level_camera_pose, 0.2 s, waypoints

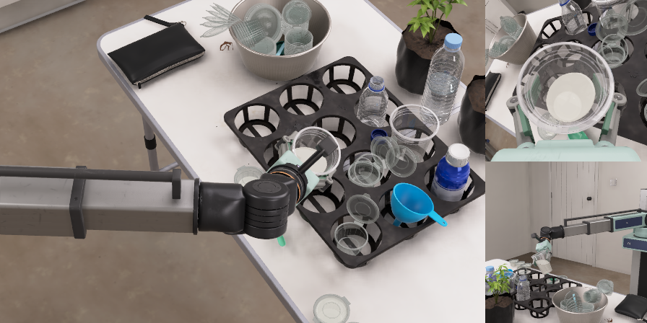R 102 1044 863, 36 45 82, 71 43 -55, 72. Camera 1173, -1 77 63, 100 1 0
R525761466536545582571543445072

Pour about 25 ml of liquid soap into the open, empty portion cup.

R529761458530541586564558450069
